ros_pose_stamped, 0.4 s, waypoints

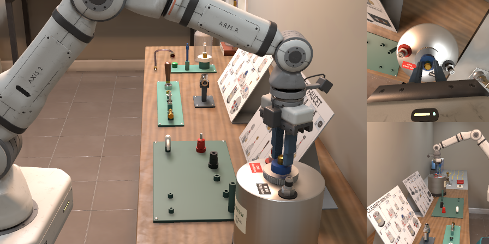R 658 63 1041, 1 -1 -100, 56 -83 1, 26. Camera 546 -947 1556, -8 91 -40, 100 10 1
pose: {position: {x: 0.6585, y: 0.0634, z: 1.0411}, orientation: {x: 0.956, y: 0.292, z: 0.003, w: 0.004}}
gripper: {position: 0.0258}

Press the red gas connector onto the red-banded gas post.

pose: {position: {x: 0.6524, y: 0.0767, z: 1.0713}, orientation: {x: 0.953, y: 0.302, z: 0.002, w: 0.004}}
gripper: {position: 0.0418}
